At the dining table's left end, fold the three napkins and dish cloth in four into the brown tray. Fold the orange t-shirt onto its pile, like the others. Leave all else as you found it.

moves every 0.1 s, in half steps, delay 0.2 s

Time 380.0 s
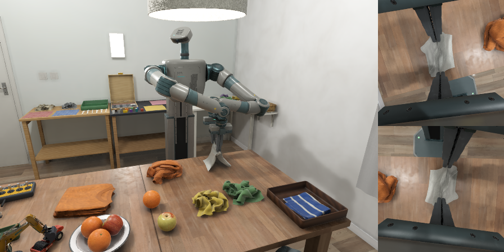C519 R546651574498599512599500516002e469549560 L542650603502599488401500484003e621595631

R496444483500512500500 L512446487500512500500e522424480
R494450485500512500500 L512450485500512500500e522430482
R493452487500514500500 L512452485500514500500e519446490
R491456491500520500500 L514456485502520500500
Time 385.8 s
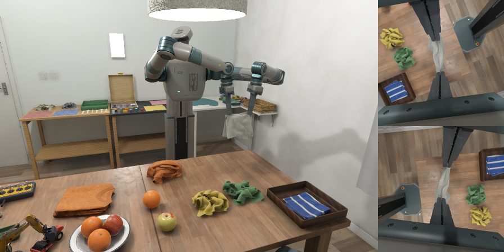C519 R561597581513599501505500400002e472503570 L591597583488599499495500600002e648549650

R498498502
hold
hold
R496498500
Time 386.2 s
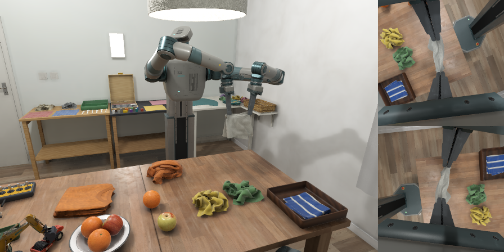C519 R561597582512599501505500400002e472503570 L591597583488599499495500600002e648549650

hold
hold
hold
hold
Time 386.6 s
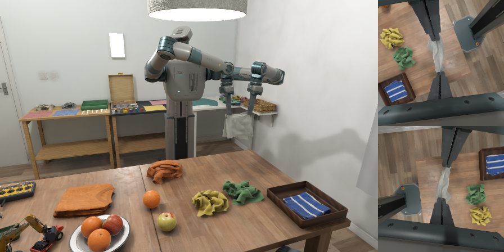C519 R561597581512599501505500400002e472503570 L591597583488599499495500600002e648549650

hold
hold
R496502502 L496502502
R496512502e502524496 L496512502e498518496
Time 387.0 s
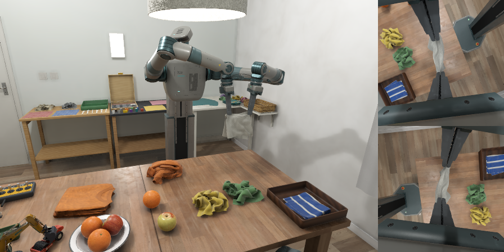C519 R561597581512599501505500400002e472503570 L591597583488599499495500600002e648549650

R496528502e502540498 L498528502e498536496
R498546502e502556498 L498544502e498552496
R498558502e504564498 L498558502e498560498
R498564502e504568496 L498564502e498562498
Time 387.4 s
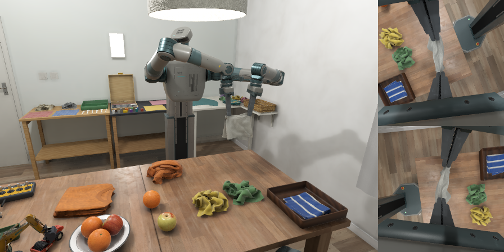C519 R561600581512599501505500400002e472508570 L591601583488599499495500600002e648554650

R498562502e504566496 L498562502e498560498
R498556502e504560498 L498554502e498556498
R498552502e504558498 L496550502e498554498
R496548502e502554498 L496548502e498552498
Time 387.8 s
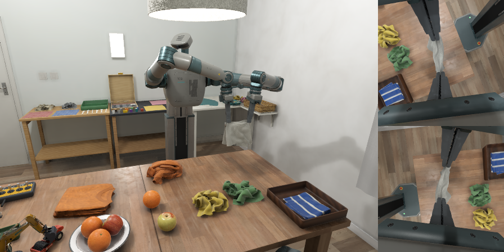C519 R561612581512599501505500400002e472519569 L591612583488599499495500600002e648564650

R496544502e502552498 L498544502e498550496
R496544502e502552498 L498544502e498548496
R498542502e502552500 L498542502e498548496
R498538502e502550500 L498538502e498548496
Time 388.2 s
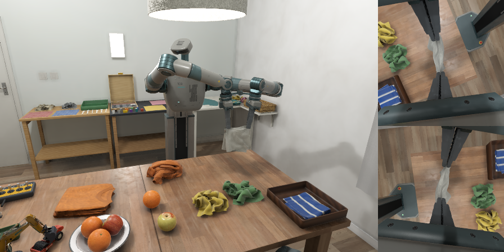C519 R561621581512599501505500400002e472527569 L591621583488599499495500600002e648573650

R498528502e500540502 L498528502e498538496
Re502526500
hold
hold
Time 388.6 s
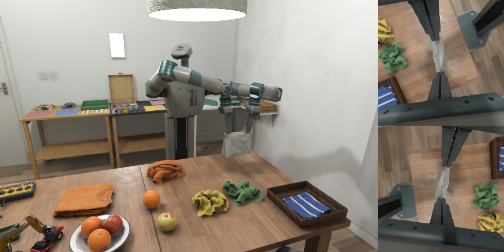C519 R561627581512599501505500400002e472534570 L591628583488599499495500600002e648579650

hold
hold
hold
hold
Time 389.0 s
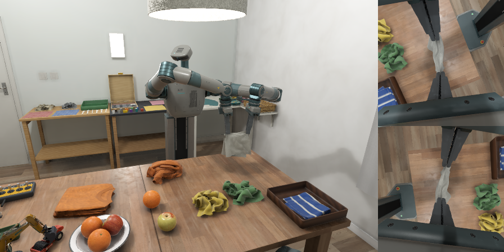C519 R561627581512599501505500400002e472534570 L591628583488599499495500600002e648579650

hold
hold
B502500501
B507499503
B515497507
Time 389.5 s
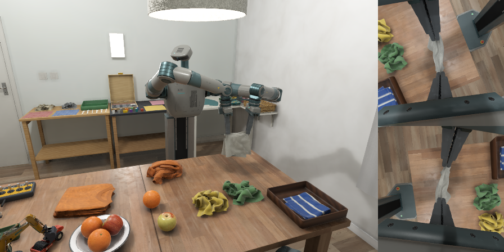C519 R561627581512599501505500400002e472534569 L591628583488599499495500600002e649579650

R498500498500500500500 B522496510
B530495513
R498500498 B536495516
B541494520
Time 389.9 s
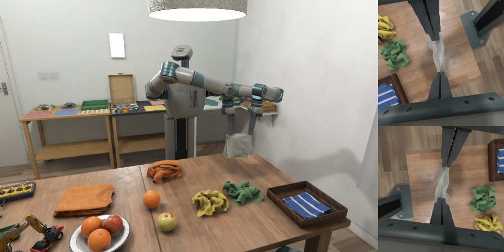C519 R566627572512599501508500400002e477534560 L596628575488599499491500600002e651579645

B546493522
B550492523
B552492524
B553492525
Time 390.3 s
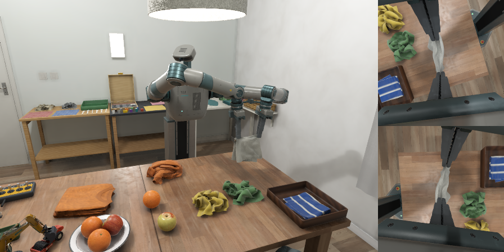C519 R576627559512599502514500401002e489534539 L606628564488599498485500599002e657579636

B553492525
B552492524
B551493523
B548493522
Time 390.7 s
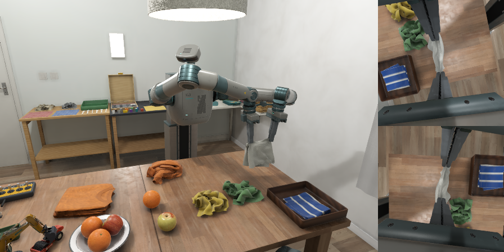C519 R592627541512599503523500403002e504534516 L621628548488599497477500597002e664579625

B543493521
B538494518
B532495515
B525496512
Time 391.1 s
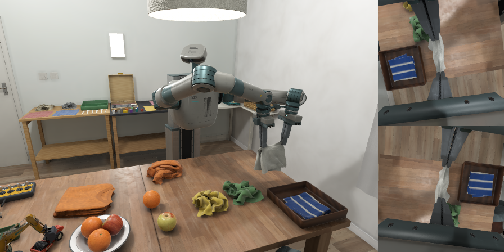C519 R603627529512599504528500404002e518534498 L632628537488599497471500596002e671579617

B518497509
B511498505
L496496502
hold
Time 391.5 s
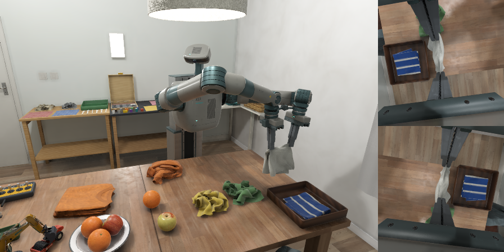C519 R608628524512599504531500405002e525534490 L637628534488599496469500595002e675579614

hold
hold
hold
hold
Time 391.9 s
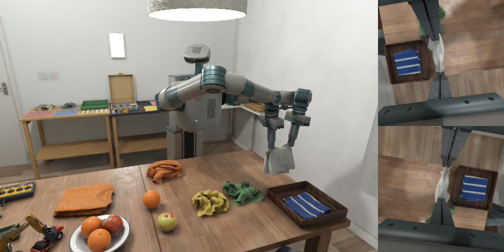C519 R608627525512599504531500405002e525534490 L636627534488599496469500595002e675579614

hold
hold
hold
hold
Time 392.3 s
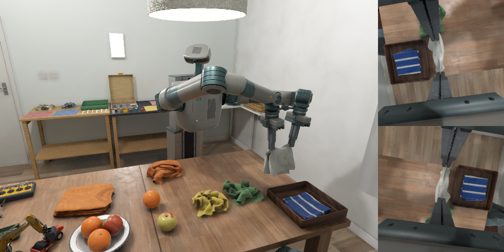C519 R608627524512599504531500405002e525534490 L636628534488599496469500595002e675579613

hold
hold
hold
hold
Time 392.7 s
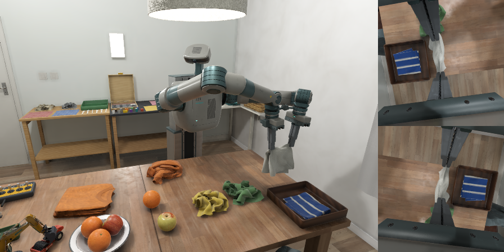C519 R608627524512599504531500405002e525534490 L636628534488599496469500595002e675579613

R498514498 L498512496
R499528494500502500500 L499526490500502500500
R499538490 L500536486500504500500
R499536488 L500536484
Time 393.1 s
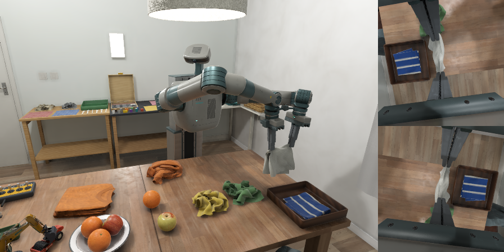C519 R608630524512599504530500405002e525536490 L637630533488599496469500595002e674580613

R499532488 L502532484
R499530488 L502528486
R502526486 L502524486
R502524484 L502524484
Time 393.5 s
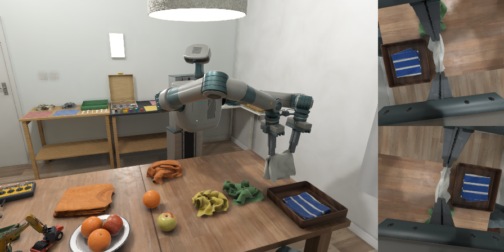C519 R608637521511599504530500405002e526540488 L637637530488599497471500596002e674583611

R504522482500502500500e506516499 L504522482
R504520480e506516499 L504520482
R504516480 L504516480
R504514478 L504514478
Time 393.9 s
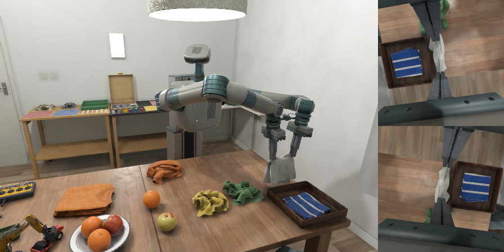C519 R609641519511599504529500404002e527543488 L638640527488599497471500596002e673586609

R505512472 L505512474
R506512468 L508512469
R508510463 L508510463
R511508459 L511508459
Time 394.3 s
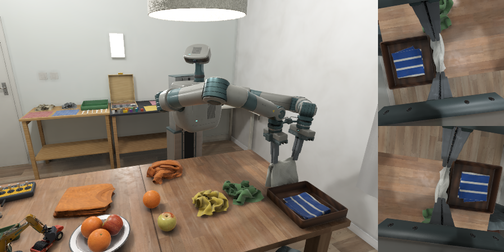C519 R611643514511599504529501404002e527546486 L639643523488599497471500596002e672587606

R513508455 L511506455
R513508455 L513506453
R511508453498500498500e504520496 L513506453
R511508453 L511508455
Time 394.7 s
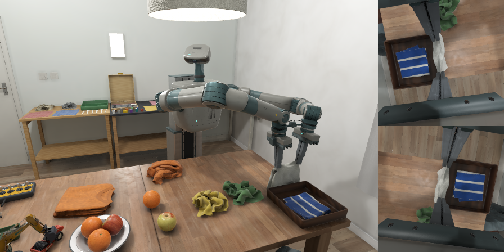C519 R614645505511599504529501404002e527550485 L642645514488599497471500596002e670588599

R511510455 L511510457
R511514457 L511512457
R511516459 L511516457
R511518459 L511518459e482504460
